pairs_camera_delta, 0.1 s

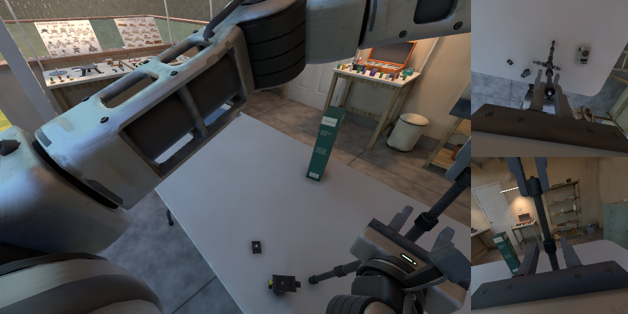R 301 107 326, 77 -39 50, 63 47 -61, 42. L 310 24 269, 0 79 61, 65 46 -60, 19. Base. Camera 624, 0 -79 -61

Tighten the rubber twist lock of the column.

R: position x=-5 y=+3 z=-4 rotation rx=+0.0 ry=+0.0 rz=-0.1 | L: position x=-1 y=+1 z=+0 grip=-6
